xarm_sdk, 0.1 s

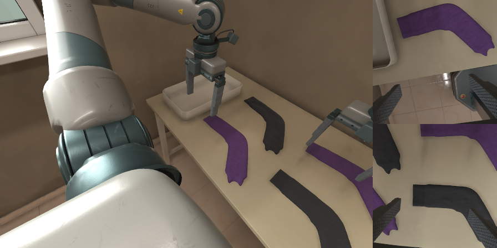R 596 40 1014, 0 0 -100, 0 -100 0, 128. L 384 413 1066, 0 0 -100, 0 -100 0, 128. Base. Head 57 48. Camera 99 70 1433, 37 56 -74, 84 -55 0
right.set_servo_cartesian([595.6, 39.7, 1013.9, 179.9, 0.1, 0.0])
right.set_gripper_position(850)
left.set_servo_cartesian([383.7, 413.2, 1065.8, 179.9, 0.1, 0.0])
left.set_gripper_position(850)
base.move(0.0, 0.0, 0.0)
head.move(56.9, 47.5)

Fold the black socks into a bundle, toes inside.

right.set_servo_cartesian([595.5, 40.0, 1013.9, 180.0, 0.1, 0.0])
left.set_servo_cartesian([383.3, 413.4, 1065.8, 180.0, 0.1, 0.0])
base.move(3.1, 36.9, 0.5)
